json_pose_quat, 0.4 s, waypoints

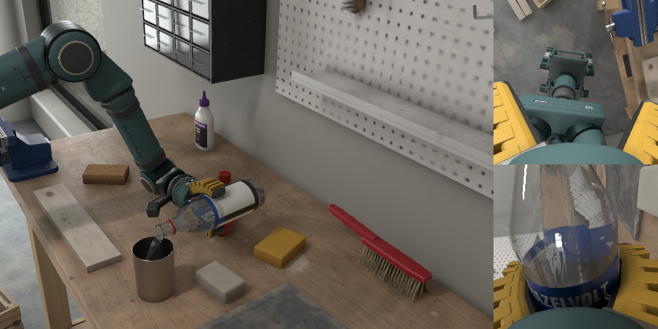R 132 -756 127, -77 -64 0, -2 2 -100, 64. L 465 -13 427, 0 0 -100, 0 -100 0, 87. Camera -804 -752 714, 89 -6 -46, -5 -100 2
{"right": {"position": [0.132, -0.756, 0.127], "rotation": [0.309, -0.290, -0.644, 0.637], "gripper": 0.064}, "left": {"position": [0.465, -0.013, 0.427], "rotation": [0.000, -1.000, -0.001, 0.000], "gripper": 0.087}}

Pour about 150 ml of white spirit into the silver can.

{"right": {"position": [0.132, -0.756, 0.129], "rotation": [0.306, -0.292, -0.643, 0.639], "gripper": 0.054}}
